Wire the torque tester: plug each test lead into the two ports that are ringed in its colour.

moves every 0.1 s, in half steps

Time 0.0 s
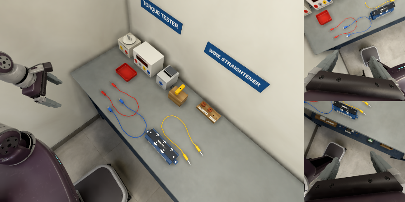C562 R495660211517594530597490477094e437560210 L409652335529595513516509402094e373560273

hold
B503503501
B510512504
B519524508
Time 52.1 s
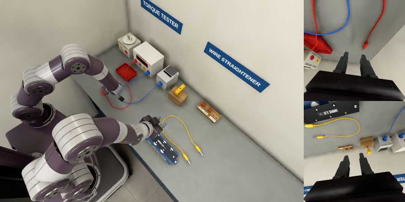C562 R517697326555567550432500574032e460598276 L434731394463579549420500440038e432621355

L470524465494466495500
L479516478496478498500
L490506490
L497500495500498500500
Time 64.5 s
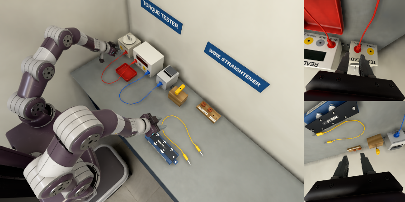C562 R517701325564570533454500589038e459599282 L450724464552571548433500574032e401631395

R485512510498540504500 L489442405502502499500
R484510509499540506500 L492450403502502499500
R484508509499540506500 L494450399
R483508510501540504500 L495452396499500498500
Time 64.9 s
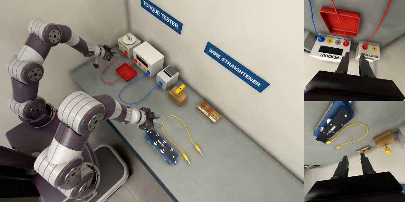C562 R514703328568572512482500598038e458600293 L447713444553569549433500574032e399614382

R481508508501538504500 L495454396500500497500
R483506510501538504500 L497456396
R483506510501538504500e497508520 L499458398e494448433
R481506511502538506500 L500460397500502500500
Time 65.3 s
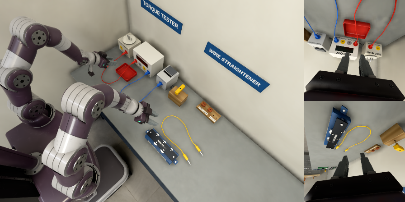C562 R511705331566574493511500599038e457603302 L446703423554568550432500574032e397602367

R481506511502540506500 L501462398502502499500
R479504512501540504500 L503472414500500497500
R479504512501538504500 L504480433
R480504514502538506500 L502490462
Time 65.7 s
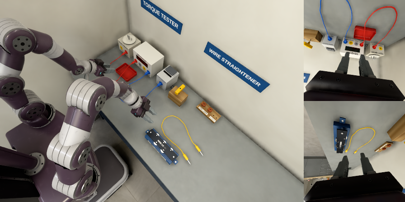C562 R506706334559577475540500592038e456607309 L446697404554567550432500573032e395595353

R482502513503538505500 L501496484
R482502513503538505500
R479502512503538505500
R479500512504538502500
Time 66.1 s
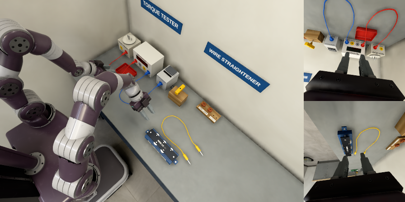C562 R502707337546580461564500576038e458612314 L446697403554567550432500574032e395595352

R481500511504536502500
R487500506502522503500
hold
hold
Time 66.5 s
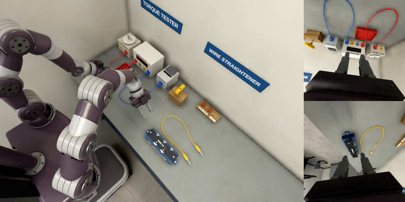C562 R499707339537581455577500564038e459615317 L446697403554567550432500574032e395595352

hold
hold
hold
R502498496
hold
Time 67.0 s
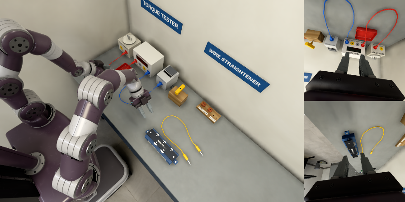C562 R500707339537581455576500564038e459615316 L446697403554567550432500574032e395595352

hold
hold
B501497500
B502488500
R502500496 B503476500
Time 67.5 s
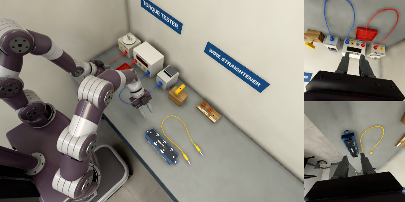C562 R501707338538581455576500564038e461615315 L447697402555567550432501574032e396595351

B505464501
B507454501
B509445501
B510440500
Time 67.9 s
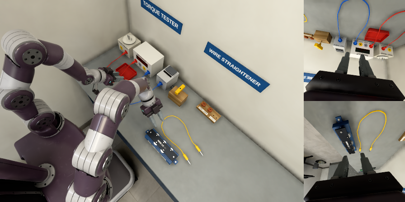C562 R516707325538581455576500565038e476615303 L463697389554567550432500574032e411595338

B510438500
B509438501
B509440501
B508446501
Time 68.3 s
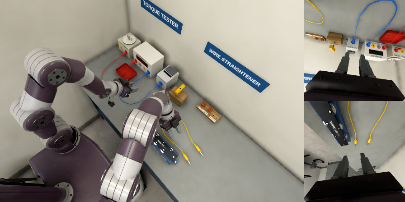C562 R538707309538581455576500565038e497615286 L484697373554567550432500573032e432595322

B507455500
B506465500
R492498503499500498500 B504477500
B501489500
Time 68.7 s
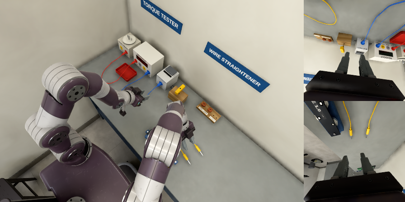C562 R550707299537581455576500565038e510615276 L497697362554567550432500573032e445595312

hold
R494496502
hold
hold
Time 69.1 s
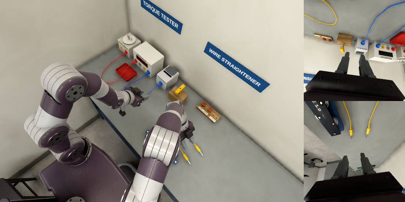C562 R550707299538581455576500565038e510615276 L496697362554567550432500573032e445595311

hold
hold
hold
hold
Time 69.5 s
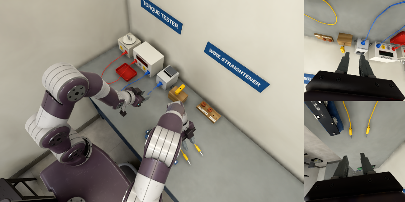C562 R551707298538581455576500565038e510615276 L497697362554567550432500573032e445595311

R496536501
R494574502
R494594502
R496594501
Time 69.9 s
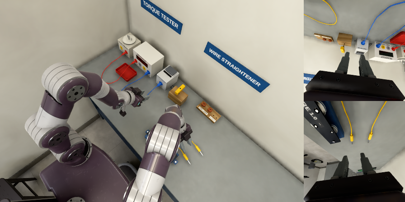C562 R550720299538581454576501565038e511623281 L497697362554567550432500573032e445595311

R499582496
R503562490
R503534490
R501512494
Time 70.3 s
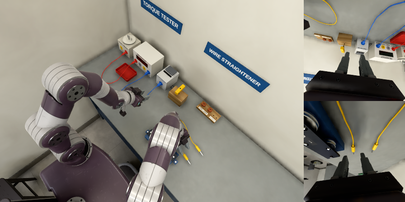C562 R550734298538581455576501565038e513633285 L497697362554567550432500573032e445595311

hold
hold
hold
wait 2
R512524482502514499488
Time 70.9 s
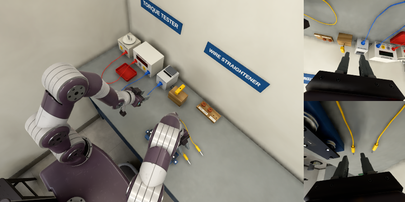C562 R550734298538581455576500565038e513633285 L497697362554567550432500573032e445595311

R521546468502526499500
R521548471500522500500
R515538480500510500500
R505528487
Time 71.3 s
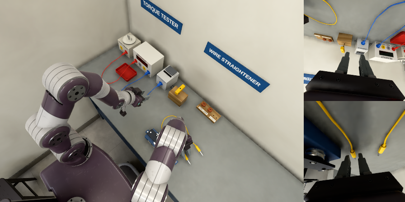C562 R554744293531581450585500553026e519641285 L497697362554568550432500573032e445595311

R501520492
R499510496
hold
hold
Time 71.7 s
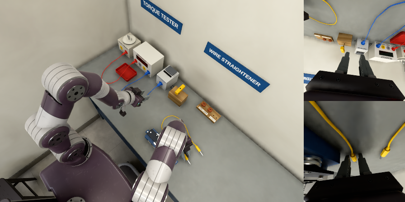C562 R555747292531581450585500553026e520643286 L497697362554567550432500573032e445595311

R499498498500500500474
hold
hold
hold
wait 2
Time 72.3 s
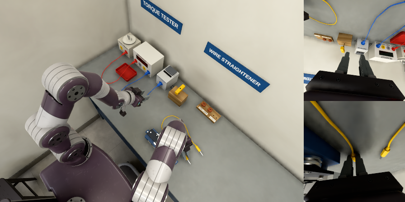C562 R555747292531581450585500553013e520643286 L497697362554567550432500573032e445595311

R502464496500496500500
R504432495500492500500
R505426497499482498500
R507434495495470496500
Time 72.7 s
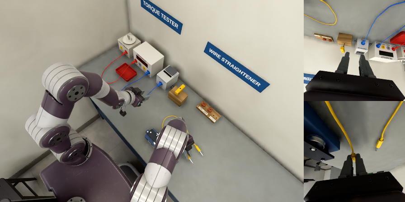C562 R555736291535581453580500559013e518633283 L497697362554567550432500573032e445595311

R510440493494464495500
R513444491495464496500
R518446487495464496500
R523448484495464493500 L504498492500500500506
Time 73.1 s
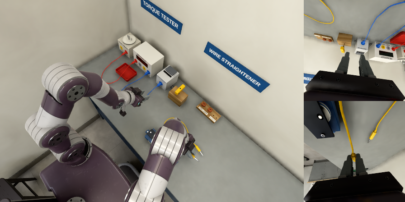C562 R558724290550578462561500579013e514622277 L497697362554567550432500573032e445595311

R527454479495464493500 L528502473498500501500
R530458474495464493500 L553506450497498502500
R535464470497464492500 L569508434498498504500
R539468468497464492500 L574510428496500505500
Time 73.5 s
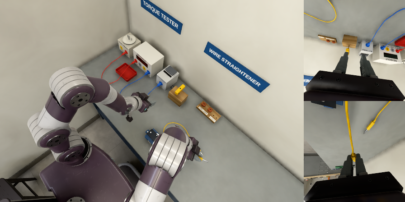C562 R565715285563574475537500593013e513612269 L507698354552569550431500572038e451596307

R537474466497464492500 L576514427495500503500
R537478466500464493500 L575516430495498503500
R540480467500464493500 L574520431495498503500
R540482467500464493500 L573522429494500502500
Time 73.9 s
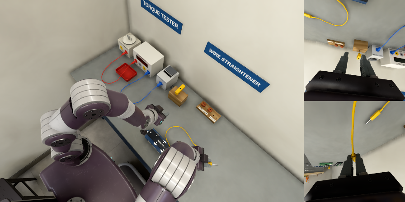C562 R574711278571571493510500599013e516607258 L523702339549573549430499571038e464599300

R540486467500464493500 L574524431496500501500
R539488465500464493500 L572526432497500502500
R539488465500464493500 L572530432495498503500
R539490465500462493500 L573532434495498503500
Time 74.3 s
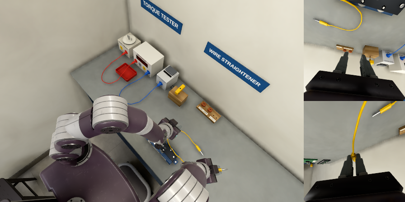C562 R583708270573567513483500599013e520606245 L539709324546575547429499570038e476606293

R540492467501462494500 L571536438495500503500
R539492468500462497500 L569540439494500502500
R533494470500466500500 L566546441496500501500
R528494473498470501500 L565550442497500502500
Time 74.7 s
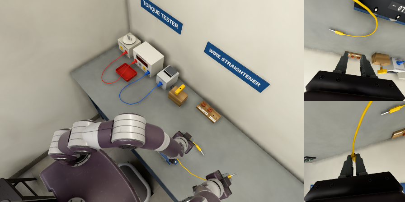C562 R592707263568566532457500591013e525607233 L554718310543578545428499570038e488617285

R516496484498480501500 L558554447495498503500
R505496494498490501500 L553558453494498502500
R500496500 L540554467
L525544480497500500500
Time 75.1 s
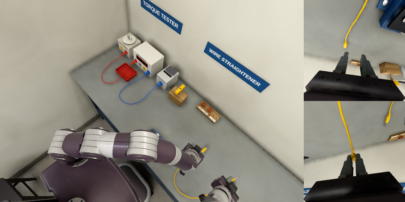C562 R595707260564567538449500586013e527606229 L565731299540581543427499569038e496632279

L513524491
L504508499
hold
hold
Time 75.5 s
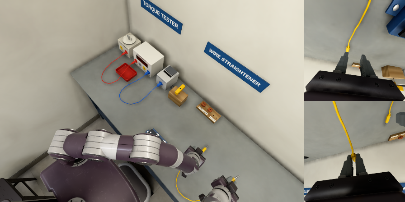C562 R595707260564567538449500586013e527606229 L567735297540581543427500569038e498636278

L498498501
hold
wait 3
L496498501
R494496502 L495498503
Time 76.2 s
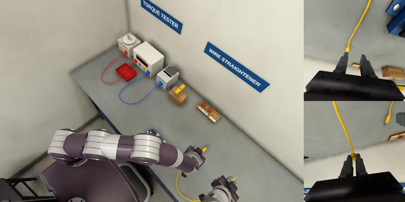C562 R595707260564567538449500586013e527606229 L567735298540581543427500569038e498636278

L495498503
hold
R497498502
hold
hold
R497498500
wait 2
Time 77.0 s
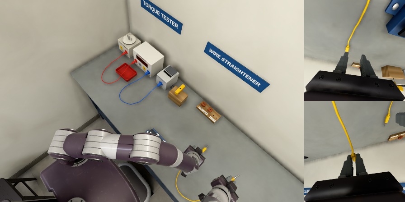C562 R594707261564567538449500586013e527606230 L567735298540581543427500569038e498636279

L522510504509506491500
L546522507516512484500
L550530509516514484500
L541532510511510488500
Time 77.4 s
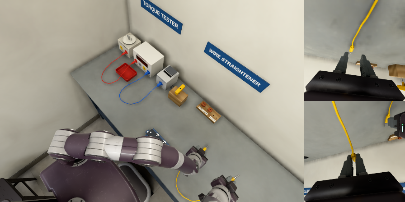C562 R594707261564567538449500586013e527606230 L575739299550574546432500573038e501644278

L526528509504506492500
L515524507502502496500
L508520504
L502516503
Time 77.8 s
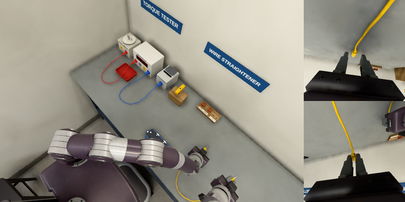C562 R594707261564567538449500586013e527606230 L580745301553571547434500575038e502653279

L501508502
L497502500
hold
hold
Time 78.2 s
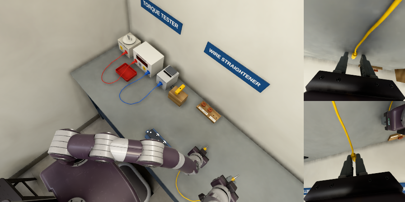C562 R594707261564567538449500586013e527606230 L580746301553571547434500575038e502654279

hold
L498498501500500500462
hold
hold
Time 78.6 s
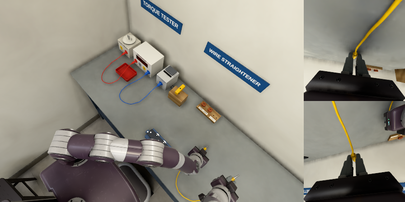C562 R594707261564567538449500586013e527606230 L580746301553571547434500575013e502654279

hold
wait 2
L492460503
L487422509
L468410525
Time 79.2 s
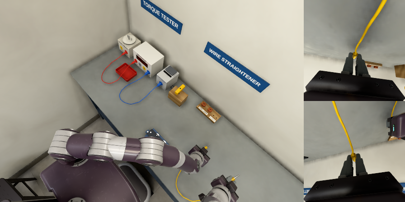C562 R594707261564567538449500586013e527606230 L579739302553571547434500575013e501647280

R491496504 L451414542
R469494529498498501500 L439424555
R447490557498496504500 L430438564
R433488574496494505500 L423448569
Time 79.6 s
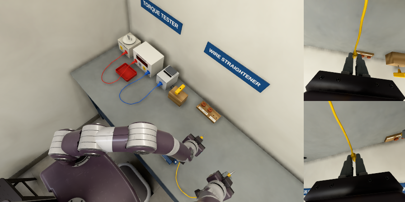C562 R589706267563568538448500586013e523605233 L568722312554571546434500575013e494627286

R425488577497492507500 L422452570
R422488580497492507500 L422454570
R423488579497492507500 L421458568
R424486580496492505500 L420462571501496502500
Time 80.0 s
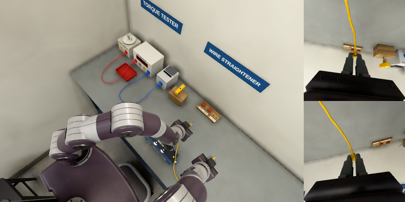C562 R573704284558572539444500583013e514602240 L552713327554571546434501575013e483613295

R422484580496492505500 L419464572
R422484580497492507500 L419464572
R422484580497492507500 L417464573
R423482579496492505500 L419466572
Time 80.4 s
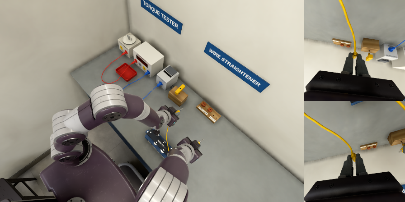C562 R556701301553575540440500580013e506598248 L536705343553571547434500575013e471604304

R424482580496492505500 L417466570
R424480580497492507500e483494522 L416468571e441470531
R425478577497492507500 L416468571
R426476576496492505500 L417468570
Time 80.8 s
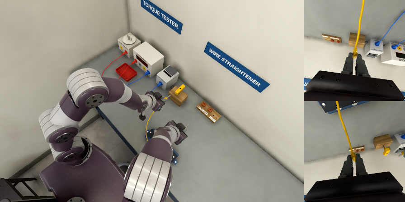C562 R540697318548578540436500577013e500596255 L519698358553571547434501575013e457598310

R437476571496492505500 L417470570501496502500
R469478543498494504500 L416470571
R504482512500496503500 L417470570
R515490497 L420472566
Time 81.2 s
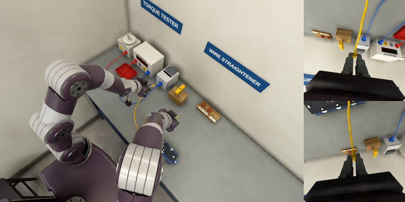C562 R533693328544581540433500574013e497596259 L501692374553571547433501574013e445594315

R508496494 L422474562503498500500
R500498497500500500500 L429478555
L441484541
L466490521
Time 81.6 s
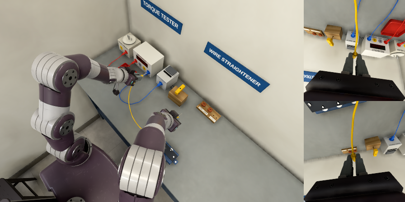C562 R533692328543581540432500574013e497595258 L488688385553570548433500574013e438592319

hold
hold
hold
hold
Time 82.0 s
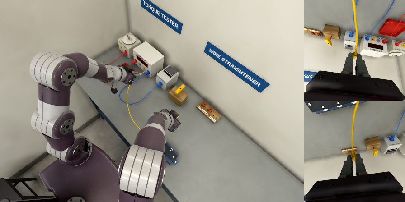C562 R534693328543581540432500574013e497595258 L486687386552571548432500574013e437592319

hold
R501498494 L500498497
R503500493 L502498496
hold
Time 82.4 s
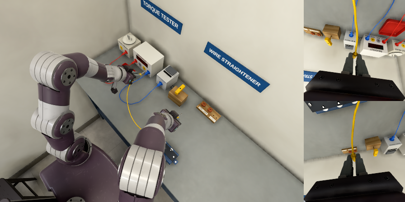C562 R534693327543581540432500574013e497595258 L486687386552571548432500574013e438592319

hold
hold
hold
B500503500
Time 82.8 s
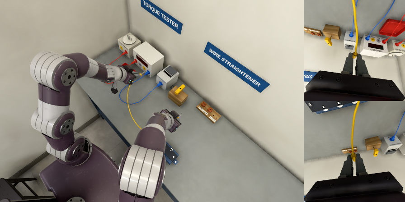C562 R534693327543581540432500574013e498595258 L486687386552570548432500574013e438592319

B500509500
L499498498 B500518500
B500528500
B500537500
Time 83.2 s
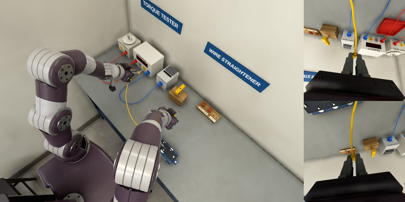C562 R530693332543581540432499574013e493595264 L482687391552571548432500574013e433592324

B500544500
B500551500
B500557500
B500562500
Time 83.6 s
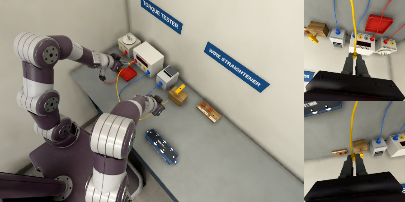C562 R515693348543581540432500574013e478595280 L467687407552570548432500574013e418592340

B500564500
B501566500
B501567499
B500567499
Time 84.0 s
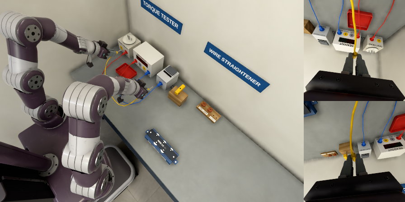C562 R495693370543581540432500574013e459595301 L447687429552570548433500574013e399592362

B500564500
B500561500
B500556500
B500551500
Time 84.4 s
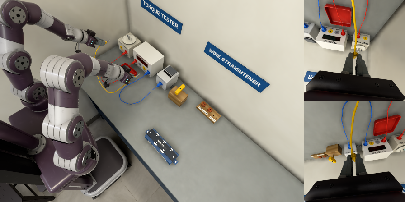C562 R477693390544581540432500574013e440595320 L429687449553570548433500574013e381592381

B500544500
B500536500
B500528500
B500519500
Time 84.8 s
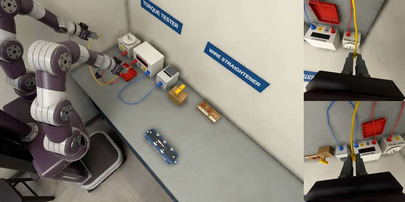C562 R465693402544581540432500574013e429595332 L418687461553571548433500574013e369592393

B500510500
hold
R501498494
hold
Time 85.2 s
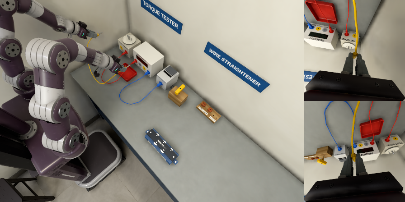C562 R464693403543581540432500574013e428595334 L417687462552571548433500574013e368592395

hold
hold
hold
hold
